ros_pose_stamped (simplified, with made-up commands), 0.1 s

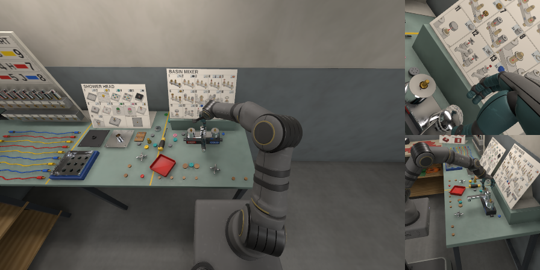R 581 154 960, 0 0 -100, 98 22 -1, 46, tips 12 10 105, 20 68 105, 6 68 105. Base. Head 0 50. Camera 17 159 1527, 64 0 -77, 0 -100 0
pose: {position: {x: 0.5808, y: 0.1540, z: 0.9597}, orientation: {x: -0.626, y: -0.780, z: 0.002, w: 0.001}}
gripper: {position: 0.0455}
thumb: {thumb_x: 0.0122, thumb_y: 0.0102, thumb_z: 0.1048}
index: {index_x: 0.0198, index_y: 0.0682, index_z: 0.1053}
middle: {middle_x: 0.0057, middle_y: 0.0684, middle_z: 0.1052}
base: {forward: 0.0000, left: 0.0000, turn_left: 0.000}
head: {pan: -0.001, tilt: 0.873}

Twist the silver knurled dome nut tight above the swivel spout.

pose: {position: {x: 0.5835, y: 0.1545, z: 0.9545}, orientation: {x: -0.610, y: -0.792, z: -0.002, w: -0.001}}
gripper: {position: 0.0460}
thumb: {thumb_x: 0.0124, thumb_y: 0.0099, thumb_z: 0.1048}
index: {index_x: 0.0198, index_y: 0.0684, index_z: 0.1053}
middle: {middle_x: 0.0056, middle_y: 0.0685, middle_z: 0.1052}
base: {forward: 0.0000, left: -0.0001, turn_left: 0.000}
